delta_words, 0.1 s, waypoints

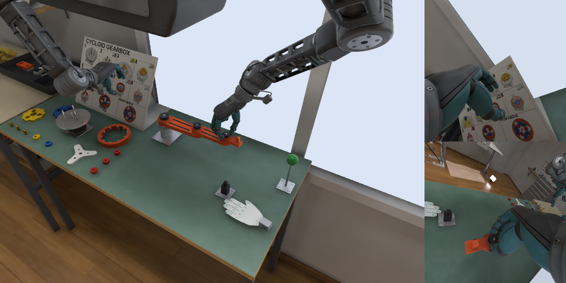R 46 624 758, 0 100 0, -96 0 -27, 18, tips 13 30 124, 25 63 125, 6 62 125, -10 43 56. L -348 537 936, 15 85 51, -24 53 -82, 52, tips 15 -14 124, 24 -81 126, 7 -80 125, -10 -40 66. Base. Camera 1555, 0 66 75, 100 0 0

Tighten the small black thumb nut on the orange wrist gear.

R left 1 up 1 tipaway 0 open 13t501492500i499509500m500509500r500498504 L left 1 cw 1 open 1t500500500i500500500m500500500r500500499 B500500500
